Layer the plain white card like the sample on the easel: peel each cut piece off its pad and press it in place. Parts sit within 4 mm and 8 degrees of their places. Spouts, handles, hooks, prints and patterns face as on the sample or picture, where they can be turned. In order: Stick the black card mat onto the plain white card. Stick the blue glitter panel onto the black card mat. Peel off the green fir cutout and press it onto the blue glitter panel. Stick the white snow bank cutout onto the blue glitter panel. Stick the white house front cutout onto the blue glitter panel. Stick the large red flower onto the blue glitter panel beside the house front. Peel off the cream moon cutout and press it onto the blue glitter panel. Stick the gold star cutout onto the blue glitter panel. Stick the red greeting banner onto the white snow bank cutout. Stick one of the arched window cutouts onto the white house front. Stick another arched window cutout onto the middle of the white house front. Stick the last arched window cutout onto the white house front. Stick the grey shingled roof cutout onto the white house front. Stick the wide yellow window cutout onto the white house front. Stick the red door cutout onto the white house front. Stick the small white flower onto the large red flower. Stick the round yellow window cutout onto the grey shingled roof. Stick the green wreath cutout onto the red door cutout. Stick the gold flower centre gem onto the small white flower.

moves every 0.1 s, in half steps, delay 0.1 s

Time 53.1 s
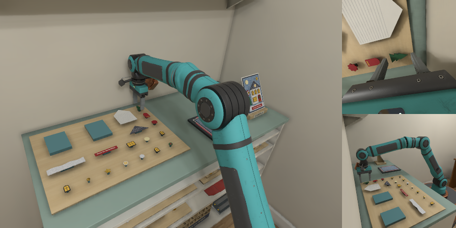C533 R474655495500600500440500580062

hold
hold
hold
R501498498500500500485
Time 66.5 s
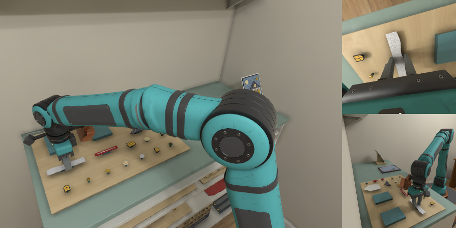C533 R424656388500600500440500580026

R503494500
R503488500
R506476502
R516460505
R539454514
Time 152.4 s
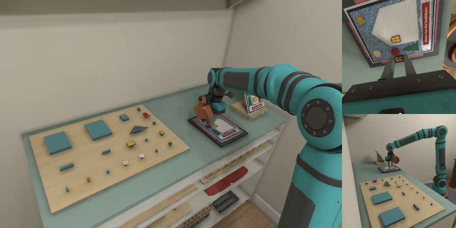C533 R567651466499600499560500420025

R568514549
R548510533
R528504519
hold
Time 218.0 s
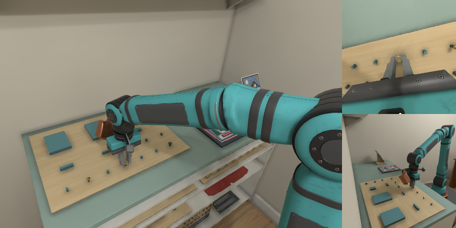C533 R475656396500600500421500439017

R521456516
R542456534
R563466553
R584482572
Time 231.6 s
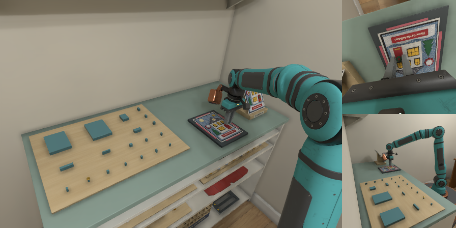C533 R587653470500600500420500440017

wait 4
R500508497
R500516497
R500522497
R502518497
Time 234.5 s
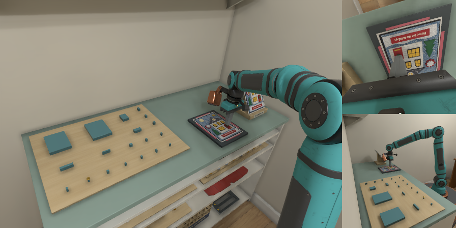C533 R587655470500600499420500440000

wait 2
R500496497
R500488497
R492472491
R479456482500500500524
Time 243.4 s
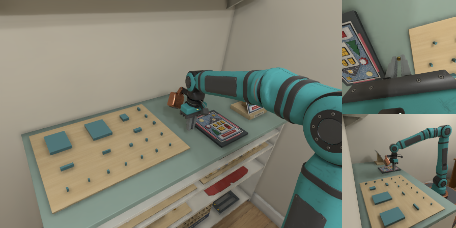C533 R541649449499600499420499440011

R609514581
R595514571
R571512553
R548508536
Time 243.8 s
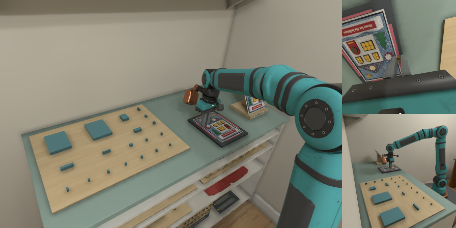C533 R560652463499600499420499440011

R529504522
hold
hold
R503496500501500498500
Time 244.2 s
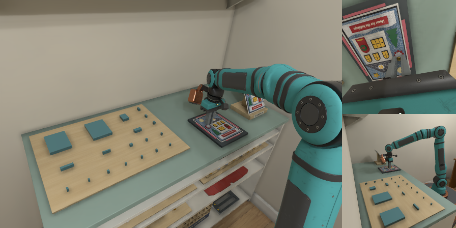C533 R563652466500600500420500440011

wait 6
R500498497
hold
R498498496
hold
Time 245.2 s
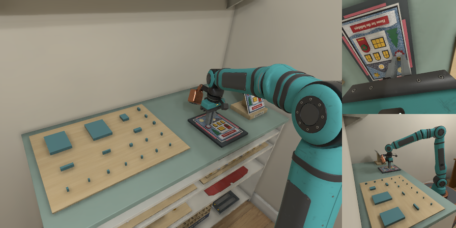C533 R563652466500600500420500440011

hold
hold
R502506497
R501516496
R501522496
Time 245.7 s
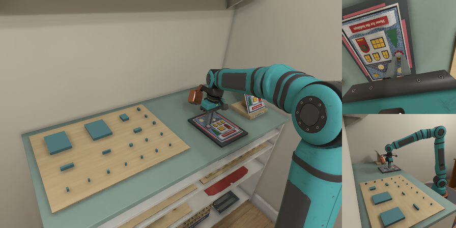C533 R563654466500600500420500440011

R501518496
R501510496
R502504497
hold
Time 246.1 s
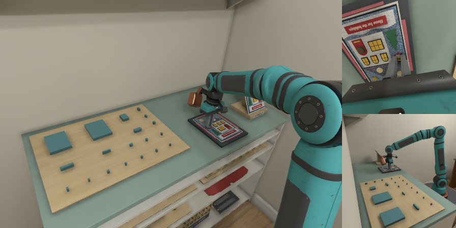C533 R563656465500600500420500440011

hold
hold
R500498497500500500503
hold
R500496497
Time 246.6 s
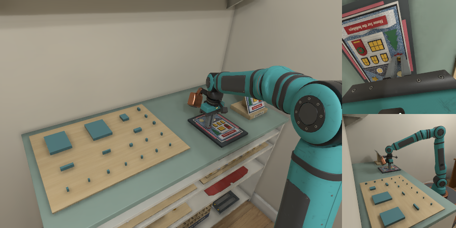C533 R563656465500600500420500440014

R501486498
R501478498
R501478498
R500484497
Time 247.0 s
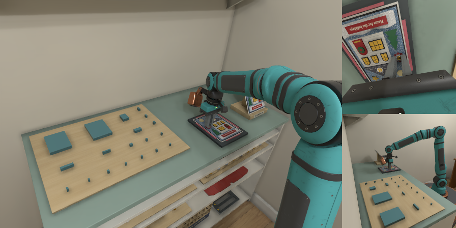C533 R563655466500600500420500440014

R500492497
hold
R500496497502500501486
hold
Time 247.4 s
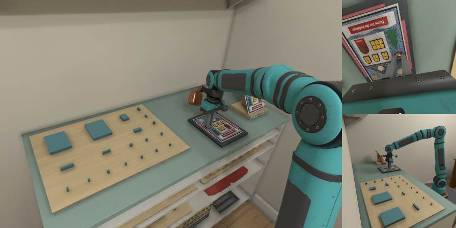C533 R563654465500600500420500440014

hold
R501498498500500500500
hold
R501506498
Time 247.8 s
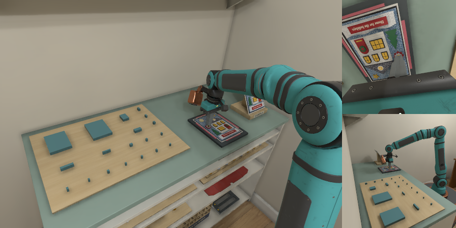C533 R563654465500600500420500440000

R502514497
hold
R500508497
hold
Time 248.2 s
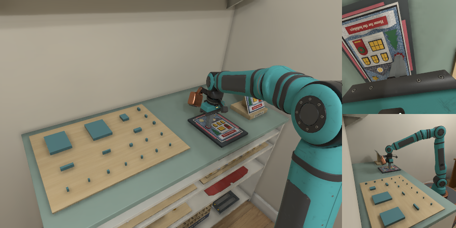C533 R563656465500600500420500440000

R500502497
hold
hold
R500492497
R502480497
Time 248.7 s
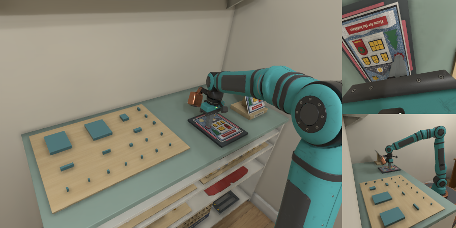C533 R563656465500600500420500440000

R511456496
R523434492500500500540
R547418488500500500540
R567414480500500500540
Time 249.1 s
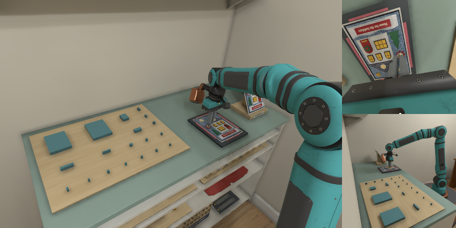C533 R566647465500600500420500440027

R581414476500500500540
R582416477500500500540
R567430480500500500540
R551450486500500500525
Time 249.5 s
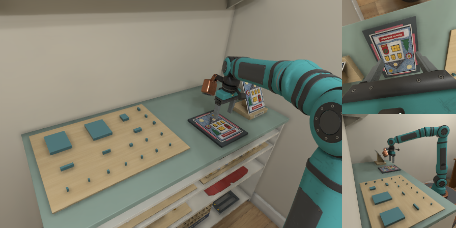C533 R579634461500600500420500440105

R530472490
R515486494
hold
R502496497
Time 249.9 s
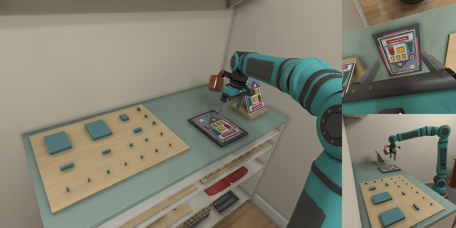C533 R583631460500600500420500440110

hold
hold
hold
hold
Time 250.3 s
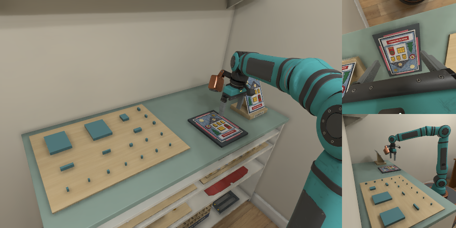C533 R583631460500600500420500440110

hold
hold
hold
hold
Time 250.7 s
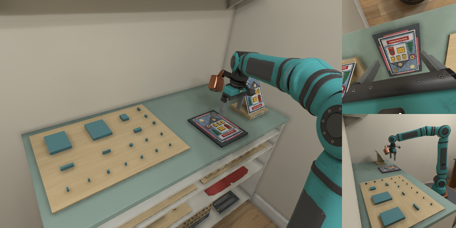C533 R583631460500600500420500440110

done
